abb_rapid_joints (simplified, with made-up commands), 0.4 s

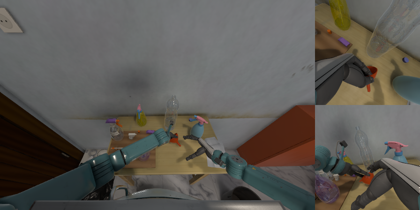R joints -3 54 -43 105 -31 3 136, 342 -163 157, 6 85 -53, 100 -7 0, 96, tips 15 -12 123, 24 106 124, 6 106 126. L joints 31 -2 -64 65 13 -52 134, 441 -119 89, 12 -81 -58, -53 -54 65, 0, tips 16 -39 124, 20 -52 125, 4 -53 125. Torso joints 484. Base. Head 0 46. Camera 104 0 743, 70 0 -72, 0 -100 0
T_ROB_R: MoveAbsJ [-3.4,54.2,-42.8,105.0,-31.4,2.8,136.1], v10, fine, tool0;
T_ROB_R: g_MoveTo 96.0;
T_ROB_R: Set_thumb [15.5,-12.3,123.0];
T_ROB_R: Set_index [23.7,106.0,124.1];
T_ROB_R: Set_middle [6.1,106.2,125.8];
T_ROB_L: MoveAbsJ [31.4,-1.9,-64.4,64.6,13.0,-51.7,134.1], v10, fine, tool0;
T_ROB_L: g_MoveTo 0.0;
T_ROB_L: Set_thumb [15.7,-39.2,124.1];
T_ROB_L: Set_index [19.8,-52.4,125.0];
T_ROB_L: Set_middle [4.1,-52.6,124.8];
Set_torso [484.4];
Set_base [0.0,0.0,0.0];
Set_head [0.0,45.9];

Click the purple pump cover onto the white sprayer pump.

T_ROB_R: MoveAbsJ [-3.4,54.3,-42.8,105.0,-31.4,2.8,136.1], v10, fine, tool0;
T_ROB_R: Set_thumb [15.4,-12.3,123.3];
T_ROB_R: Set_index [23.6,106.1,123.9];
T_ROB_R: Set_middle [6.1,106.4,125.8];
T_ROB_L: MoveAbsJ [31.6,-2.3,-65.0,62.7,12.8,-50.6,134.4], v20, fine, tool0;
T_ROB_L: Set_thumb [16.4,-53.1,119.1];
T_ROB_L: Set_index [20.2,-44.3,122.1];
T_ROB_L: Set_middle [4.6,-47.1,122.5];
Set_base [-0.1,-0.1,0.0];
